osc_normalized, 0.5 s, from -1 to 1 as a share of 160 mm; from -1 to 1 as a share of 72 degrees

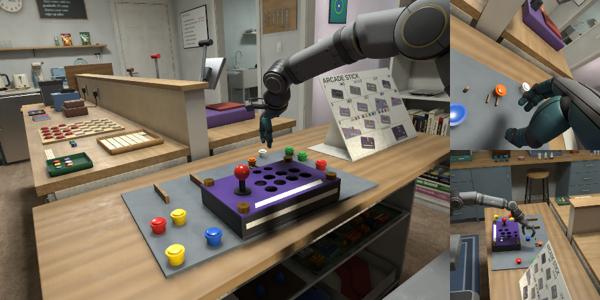R 631 -7 110, -2 0 -100, 89 -45 -2, 37, tips 13 15 104, 20 64 105, 5 65 105. Base. Camera 1 497 358, 82 -47 -31, -51 -86 -6

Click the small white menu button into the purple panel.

[0.235, -0.318, -0.180, 0.002, -0.002, 0.193, 0.06, 0.000, 0.000, 0.000, 0.000, 0.000, 0.000, 0.000, 0.000, 0.000, 0.000, 0.000, 0.000]
